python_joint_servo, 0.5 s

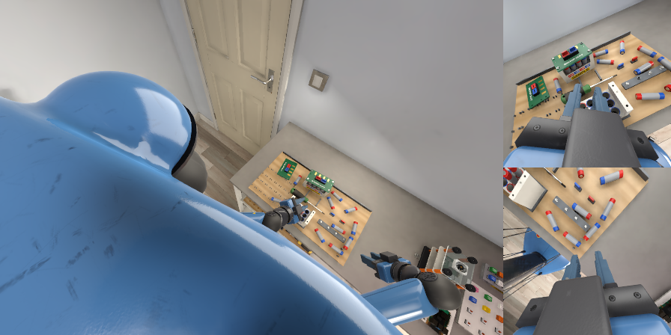R joints 27 -9 124 20 -110 -71, 375 -289 155, 20 25 -95, 78 -62 0, 30. L joints -48 -25 115 -42 -44 27, 397 16 131, 82 -23 -52, -45 -82 -35, 25. Torso joints 766. Base. Camera 79 43 874, 36 32 -88, 66 -75 0
right.servo_j([0.479, -0.162, 2.168, 0.347, -1.921, -1.243])
right.gripper.move(0.030)
left.servo_j([-0.840, -0.433, 1.999, -0.729, -0.759, 0.467])
left.gripper.move(0.025)
torso.move(0.766)
base.move(0.000, 0.000, 0.000)

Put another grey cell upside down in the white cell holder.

left.servo_j([-0.704, -0.364, 2.054, -0.581, -0.892, -0.440])
left.gripper.move(0.030)
